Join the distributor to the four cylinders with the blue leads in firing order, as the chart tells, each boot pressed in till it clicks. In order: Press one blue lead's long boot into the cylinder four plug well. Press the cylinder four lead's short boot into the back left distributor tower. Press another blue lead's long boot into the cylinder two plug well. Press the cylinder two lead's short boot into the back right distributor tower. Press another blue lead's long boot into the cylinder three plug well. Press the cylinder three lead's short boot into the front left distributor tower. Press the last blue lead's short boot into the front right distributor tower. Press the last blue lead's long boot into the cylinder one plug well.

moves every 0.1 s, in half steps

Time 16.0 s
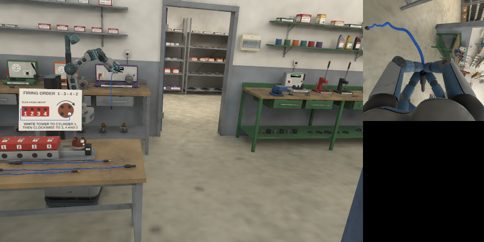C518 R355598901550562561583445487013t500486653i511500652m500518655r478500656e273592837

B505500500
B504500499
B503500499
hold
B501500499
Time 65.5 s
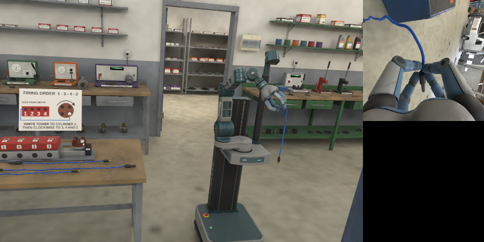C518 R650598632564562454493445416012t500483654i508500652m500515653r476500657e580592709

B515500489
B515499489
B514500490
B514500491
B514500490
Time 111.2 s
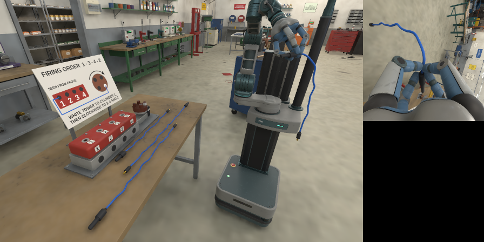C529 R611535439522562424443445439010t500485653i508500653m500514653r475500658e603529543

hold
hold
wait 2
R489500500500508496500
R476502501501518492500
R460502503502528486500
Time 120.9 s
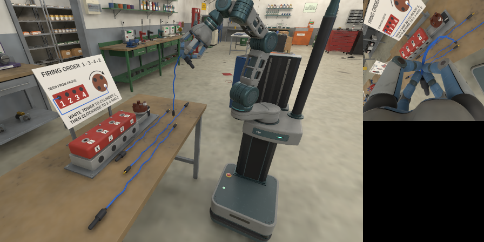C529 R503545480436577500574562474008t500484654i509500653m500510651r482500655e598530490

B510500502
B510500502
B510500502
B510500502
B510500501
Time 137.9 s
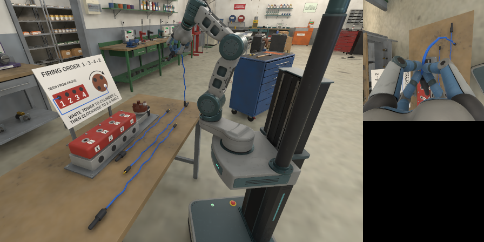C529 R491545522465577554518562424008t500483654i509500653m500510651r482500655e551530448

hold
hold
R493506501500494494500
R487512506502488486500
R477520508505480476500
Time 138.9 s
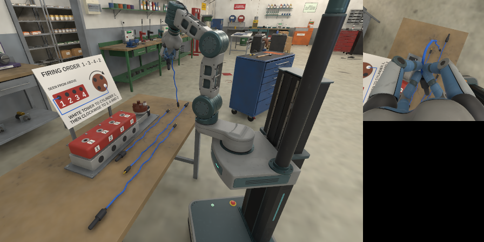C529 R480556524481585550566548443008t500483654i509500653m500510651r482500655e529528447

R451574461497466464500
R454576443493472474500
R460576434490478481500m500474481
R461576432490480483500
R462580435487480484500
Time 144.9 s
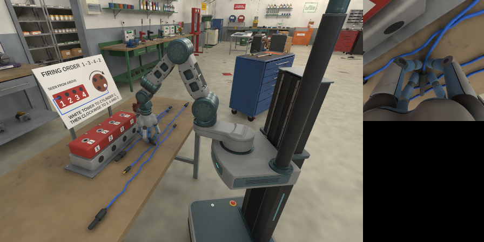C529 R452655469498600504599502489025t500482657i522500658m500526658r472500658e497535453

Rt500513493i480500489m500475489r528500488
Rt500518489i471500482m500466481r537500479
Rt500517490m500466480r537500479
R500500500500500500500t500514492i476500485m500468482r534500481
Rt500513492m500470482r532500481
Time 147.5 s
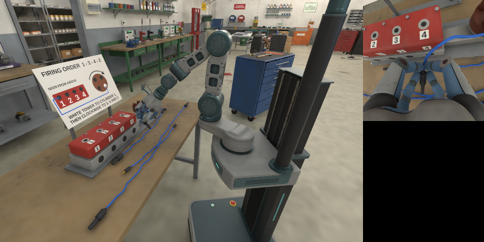C529 R444624473438578504575558531014t500487655i515500655m500520657r478500658e539528456

R492474503507488525500e532500539
R489466506513488531500e530500538
R484454513519486544500e529500540
R485448516523486550500e517502537
R484444519526488552500e502504531
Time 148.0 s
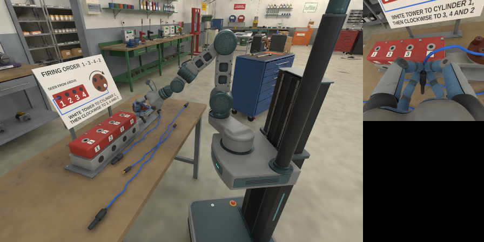C529 R440613476415553505549573547014t500487655i515500655m500520657r478500658e546528466

R480446522530492553500e482510527
R477448525532494554500t500511494i482500490m500476486e466518525
R466454525532498550500r527500485e444530521
R450466527528500544500e428538523
R436484524522502535500e418546521
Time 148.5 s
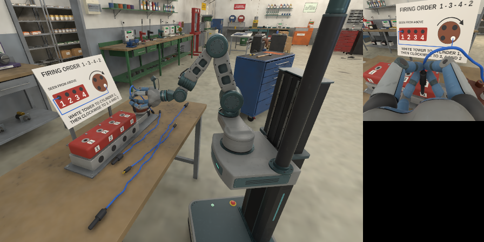C529 R432600482401509509513571569014t500487655i515500655m500520657r478500658e536533472

R429498525517504526500m500476487e414546521
R430510517511502515500
R440520510i483500490
R461524506
R479528504
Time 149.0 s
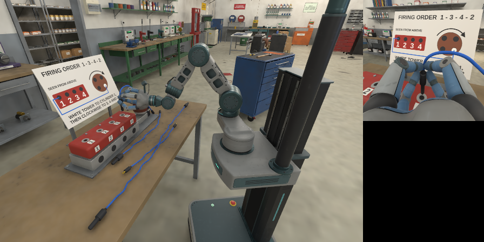C529 R416602486401496511505567574014t500487655i515500655m500520657r478500658e519543475

R490522503
R496512500500500500500t500510494r526500486
hold
hold
Rt500511494r527500485
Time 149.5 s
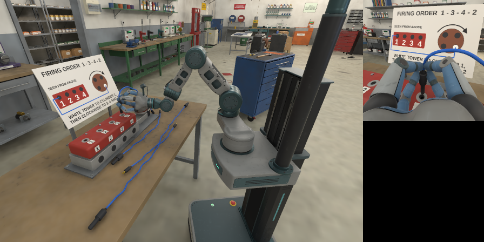C529 R415605486401496511505567574014t500487655i515500654m500521657r477500658e516546476

Ri483500490
hold
hold
hold
R503500499498500499500
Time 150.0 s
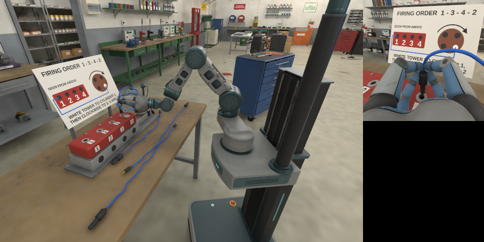C529 R415605486401496511505567574016t500487655i515500654m500522658r475500659e516546476

R505502498496502498500
R505506498
R504508500498502499500m500473485r530500484
R504510502
R502512501
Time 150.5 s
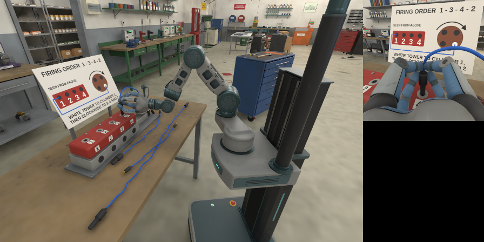C529 R416607486401497512507569573017t500487655i515500654m500524658r474500659e514545475

R500512500
R499510502r532500483
R500510500i482500490m500471484
R500510500
hold
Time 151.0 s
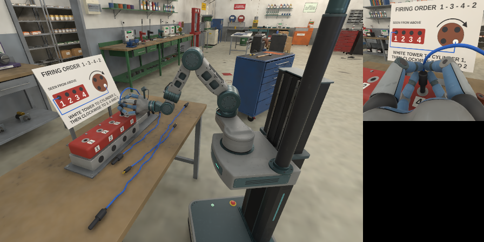C529 R416610486401497512507568573018t500487655i515500654m500524658r474500659e512547475

hold
Ri483500490
R500500500m500472485
Rr531500483
R500504500
R500512500
R500516500
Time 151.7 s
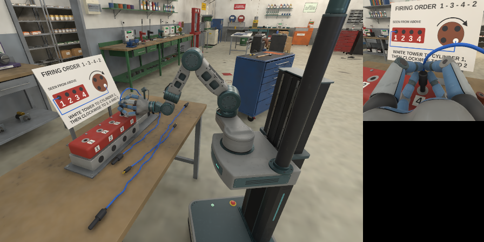C529 R416611486401497512507569572018t500487655i515500654m500524658r474500659e512548475

R500516500
R500514500498500495500
R502506501498500484500
R501500498498500473500
R500498500497500471500
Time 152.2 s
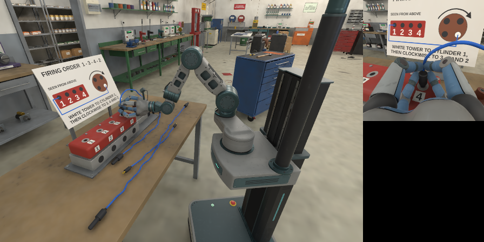C529 R416613486401507512513569572018t500487655i515500654m500524658r474500659e512545475

R499500502497500471500r532500483
R499502502496500468500
R500502500496500468500
R500504500496500468500
R500508500499500476500
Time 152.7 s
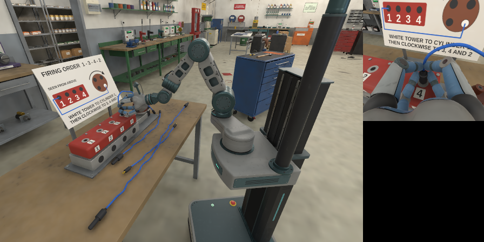C529 R415614486406531511530566569017t500487655i515500654m500524658r474500659e519536472

R497514501500500489500
R500522500501500498500
R502528501m500471484
R500536500500500496500i482500489m500470483r532500482
R499544502t500512493
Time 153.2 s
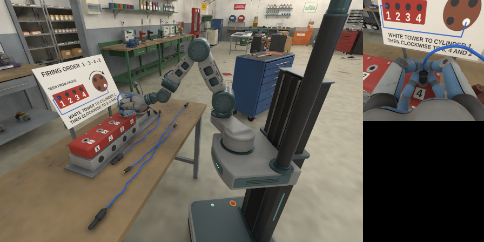C529 R414615486406531511530565570018t500487655i515500654m500524659r474500659e518537472

R499550502r533500482
R497538501i481500489m500469482
R497540501t500513493i479500488m500467481r535500480
Rt500514492i478500487m500466480r536500479e493510501
R497532501
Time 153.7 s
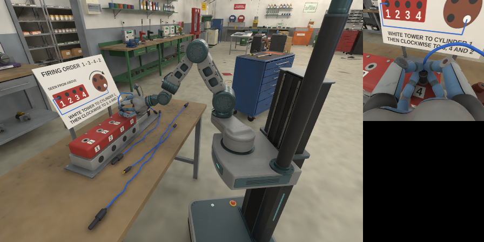C529 R415617486405530511529566570017t500487654i514500654m500524658r475500659e516538472

R497520501
R497510501
R497502501
R497498501
R497494501
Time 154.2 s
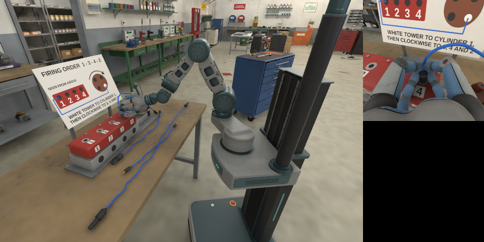C529 R415616486406533511531565569018t500487654i514500654m500524659r474500659e519537472

R497494501
hold
R497494501i479500487
Rm500466480
hold
Rt500513493i480500488m500467481r536500480
R500498500t500504497i490500494m500477487r525500486
R500502500500500500500t500486502i510500501m500499496r503500495
Rt500474504i525500504m500514499r488500498
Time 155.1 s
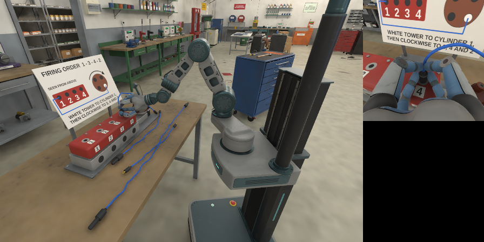C529 R415616486406533511531565569020t500486653i515500653m500525658r473500659e519537472

R502502501t500471504i528500505m500516499r485500498
R502500501i525500504m500517500r485500499
R502492501t500494500i512500501m500508500r492500500
R503488499i506500500m500502500r498500500
R510486497t500501500r501500500
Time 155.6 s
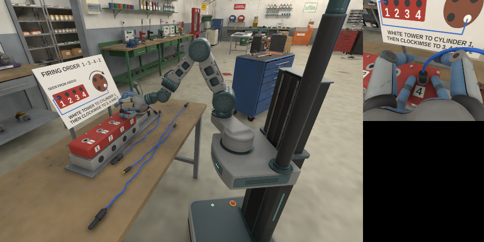C529 R415615486407534511532565569065t500458657i542500657m500542657r458500657e520536472

R517482496t500501500m500498500
R527476498m500499500
R541474495i502500501
R556472495501500498500i501500501
R575474507501500487500
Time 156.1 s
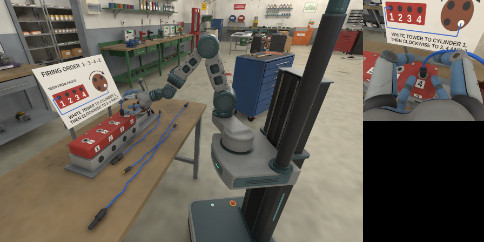C529 R424610485407534511532565569062t500459657i543500658m500541657r459500657e531532470

R586482526502498475500
R584500558501494470500i498500499
R574518588501488470500i497500499
R562528609502484475500
R554532617502480479500
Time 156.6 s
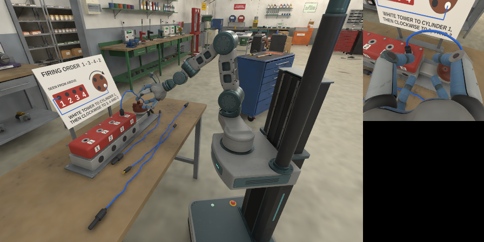C529 R444611502416554507541555573062t500459657i541500657m500541657r459500657e549530476

R551536618502476484500
R551538618503474488500e502544596
R553538619504472491500
R552538616506470496500
R544546611509468499500
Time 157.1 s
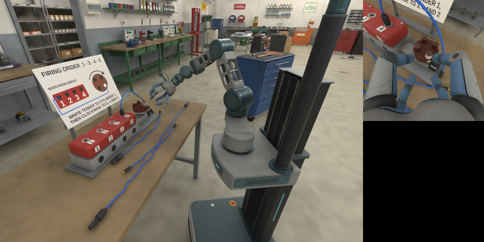C529 R457620532423563490528548583062t500459657i541500657m500541657r459500657e549541500

R533556600508470501500
R516562571506478500500
R498564542506486502500
R485554516
R484540502502498501500
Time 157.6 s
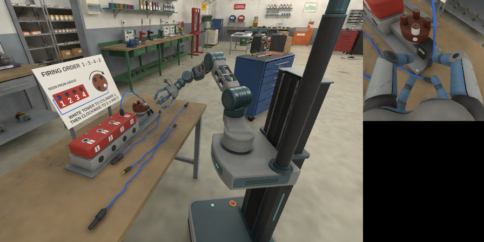C529 R461636548425563479511543590062t500459657i541500657m500541657r459500657e545559519

R490520498
hold
R500500500
hold
hold
R495500502497504501500t500490500i510500500m500510500r491500500
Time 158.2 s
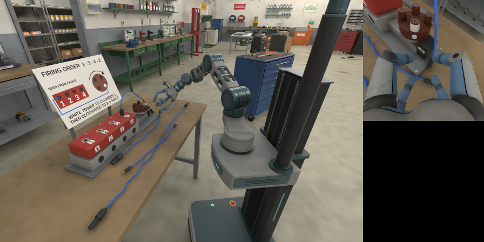C529 R459639547425563479511543590062t500459657i541500657m500541657r459500657e544561519

R489500506494508504500
R483502510491514507500r492500500
R479504515487518510500
R471504518485522511500
R466506521482524512500
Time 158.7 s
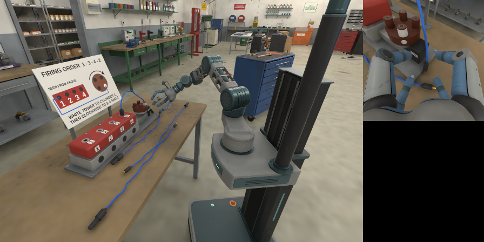C529 R454639551419556484520552583082t500450657i550500657m500550657r450500657e542564521

R461510517484524513500
R460512514487520510500e483524504
R463514507491512505500
R470514501
R476512497
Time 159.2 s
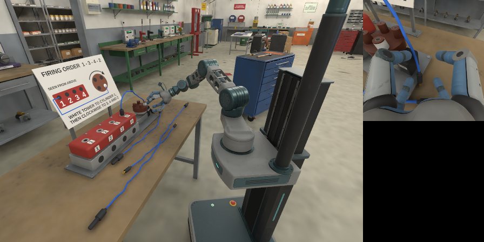C529 R444642554414550490527562574082t500450657i550500657m500550657r450500657e537569522

R484510498
R492504503
R497502507
R497500512
R499500519
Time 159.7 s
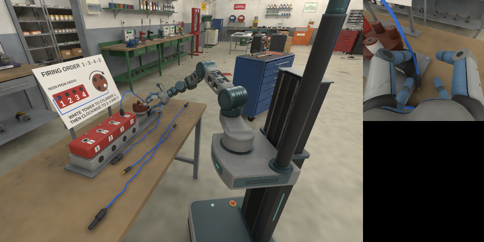C529 R442643555414550490527562574082t500450657i550500657m500550657r449500657e535572523

R497500523
R498500521
R498500516
R499500513
R500500506
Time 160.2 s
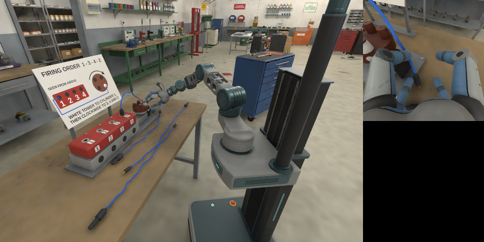C529 R441643560414550490527562574082t500450657i550500657m500550657r449500657e534575525

hold
hold
hold
R503500497503496497500t500503500i497500500m500497500r503500500
R507502494505492493500t500512500i488500500m500488500r512500500
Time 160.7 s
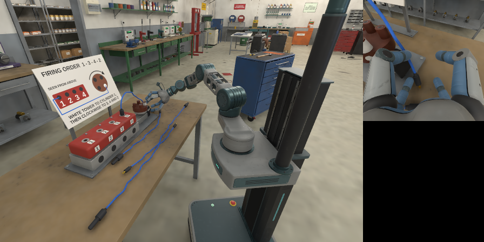C529 R442643560414550490527561575081t500450657i550500657m500550657r450500657e534575525

R507504492506490491500t500512500
R506506491505490489500t500512500i488500500m500488500r512500500
R504508491505488487500t500512500i489500500m500488500r511500500
R500510489507488488500t500512500i489500500m500488500r511500500
R500512489506490490500t500503499i496500499m500496499r504500499
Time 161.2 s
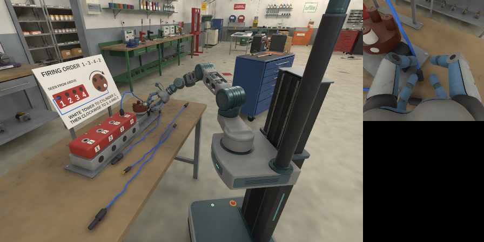C529 R443645557421559484524554580043t500470658i533500657m500532658r467500657e533575524

R497510490506490490500t500511495i482500493m500482493r518500493
R495510491503492493500t500502500i496500500m500496500r504500500
R492510493502496494500i499500502
R495508496t500500501i499500500m500498500r501500500
R494504498t500506498i492500497m500492497r508500497
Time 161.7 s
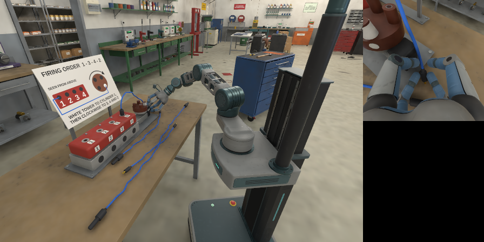C529 R442648555425564482523550583031t500474657i525500656m500524656r475500656e530575524

Rt500507497i490500496m500490496r510500496
Rt500506498i491500497m500491496r509500497
Rt500494503i507500504m500506503r494500504
Rt500491504m500507503r492500504
Rm500508503
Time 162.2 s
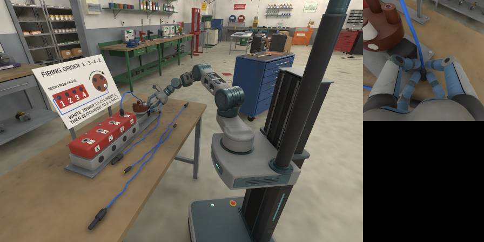C529 R442648555425564482523550583030t500476657i522500656m500524657r475500657e530576524

Rt500496501m500504501
Rm500501500r500500499
Ri501500500m500498499
Rr502500499
Rt500505500i495500500m500494500r505500500
R494498498m500495500
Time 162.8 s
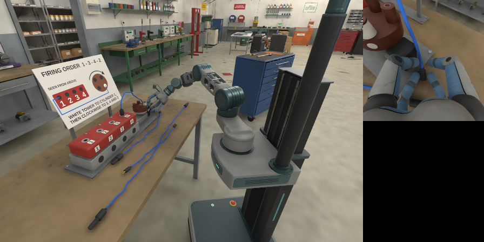C529 R442649555425564482523550583032t500474658i525500658m500526657r474500657e530576524

R492498499t500505500i495500500m500495500r505500500
Rt500506500i495500500m500499500r502500500
Rt500506497i492500496m500490496r509500496
R500498500t500514493i480500489m500477489r522500489
Rt500519489i471500482m500467481r532500482
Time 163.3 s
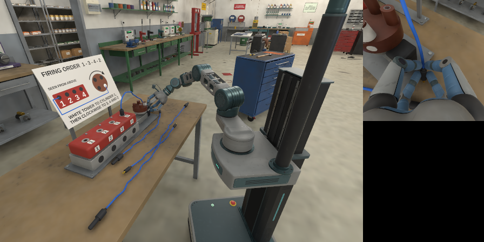C529 R441648555425564482523550583018t500484656i515500655m500521657r479500657e529576524

Rt500516492i476500486m500470483r529500484
Rt500513493r527500484
Rt500512493i480500487m500473484r525500485
Rt500511494i481500489m500474486r524500487
Rt500510494i482500489m500475486r523500487
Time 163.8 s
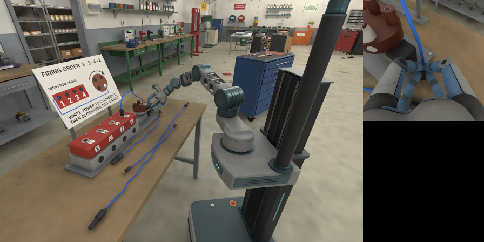C529 R441648555425564482523550583014t500487654i513500654m500520657r481500656e529576524

R504494502498500499500t500510495i483500490m500476487r522500488
R509482504497500497500t500509495m500477487r522500488
R514464503497504497500i484500491r521500489
R517446500497512503500t500508496i485500491m500478488r520500489
R515438495495524511500
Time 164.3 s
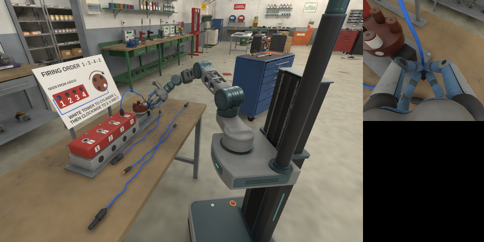C529 R443641556425564484526552581014t500487654i513500655m500520657r481500657e531570522

R509442493492538519500m500479488r520500489e539426462
R501450487492548525500t500507496i486500492m500479489r519500490
R499454487493552527500m500480489
R497456486493554527500
R497456486493554527500
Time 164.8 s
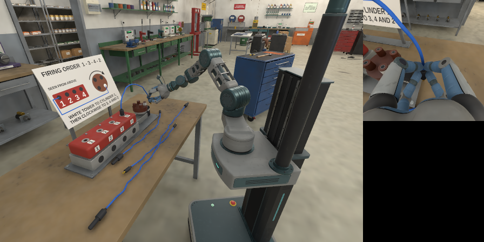C529 R443627554412546515544564562013t500487654i513500655m500519657r481500657e538552510

R489450480497552524500i485500492m500480489r519500490
R473438472501550520500m500479489r520500490
R454428460504542512500i485500491
R442422453507528505500
R438430445509520499500r519500490
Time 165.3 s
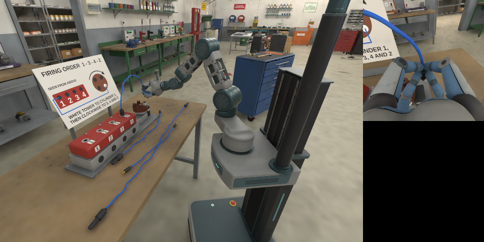C529 R435610547418532547554572544013t500487654i513500655m500519657r482500657e529537488

R442448429513516501500m500480489
R452476416515510506500i485500492m500481490r517500491
R470508414516504509500t500504498i489500494m500485492r513500493
R486530428513500510500t500500501i495500498m500491496r507500497
R490536444511500509500t500499501i497500499m500493497r505500498
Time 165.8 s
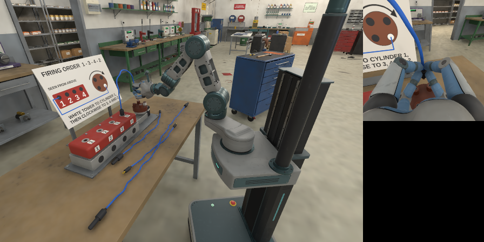C529 R427606528420522556553570549014t500486655i515500656m500519657r482500656e515534471

R488534465506500507500i496500498
R489532485503500503500
R494524500i494500497
hold
Rt500501500i495500497m500501500r501500500
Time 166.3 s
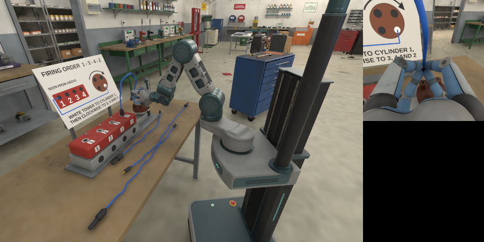C529 R425613523419518556550570551009t500485656i516500657m500512654r487500655e503538468

R500500500i496500498r499500500
hold
Rm500500501
Rm500500501
hold
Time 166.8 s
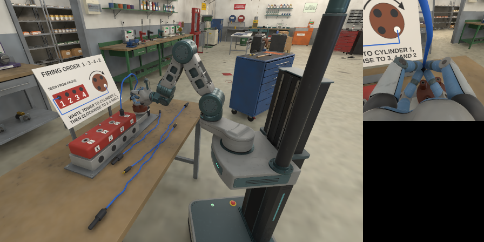C529 R425613523419518556551570551010t500484656i517500657m500513655r486500655e502538468

hold
R506492502503504493500t500501500
R511486505506508485500i496500498m500501500r500500501
R522480505508514475500
R532480506508518464500e549474470
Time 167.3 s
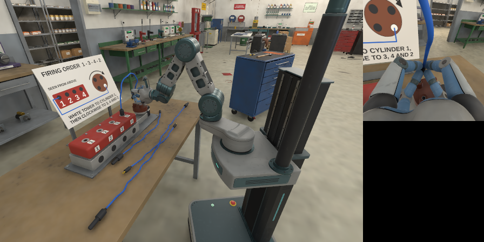C529 R427610524424523561560562550010t500484656i517500657m500514655r486500655e506535465

R546484510505520455500i495500498m500499500r501500500e563474474
R563492515500520446500t500502499
R576506516490514440500m500498499r501500499
R587518514480506438500i494500497r501500499
R594528519468490446500
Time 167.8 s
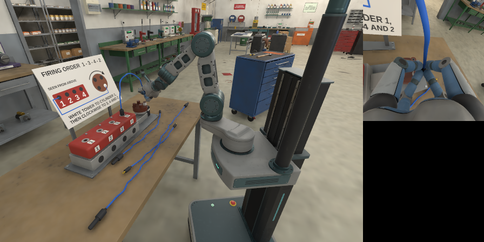C529 R445611528452556568588527540009t500485656i516500657m500513655r486500655e524529461

R592536518459476457500i495500498
R584544517454462475500
R573552512454452490500i494500497m500499500r501500500
R563556510460446508500t500502499
R555558509466444521500
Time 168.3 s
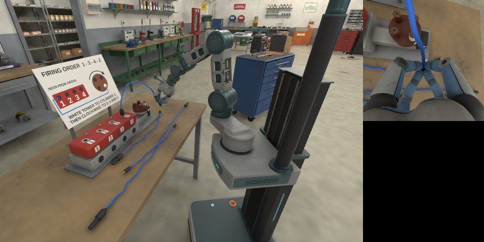C529 R465624530450583526576527560008t500485656i516500657m500512655r487500655e543529475

R546556508475446531500
R540552508481450536500t500502500
R534548507488456536500i495500498m500501500
R527546507491464533500t500501500
R519546506494474526500i496500499m500501501r499500501
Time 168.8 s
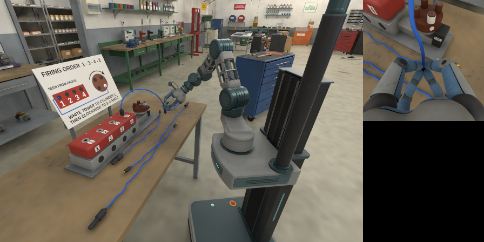C529 R474637531427568488535552578009t500485657i516500657m500512655r487500655e550542505

R510544502496484516500i497500499m500502501r498500501
R504538500499494508500t500501500
R503530499i498500499m500502501r498500501
R502518501t500501500m500502501r498500501
hold
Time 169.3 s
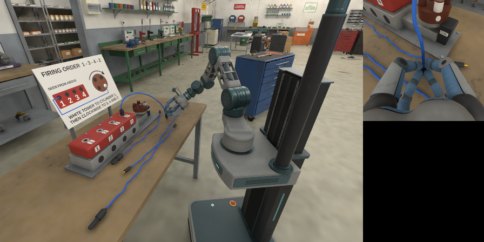C529 R476646531423562482526555579011t500484657i517500658m500514656r485500656e551551515

hold
Rt500501500
Ri498500499
Rt500499500i500500499m500502501r498500500
Rt500493500i506500500m500508501r492500501
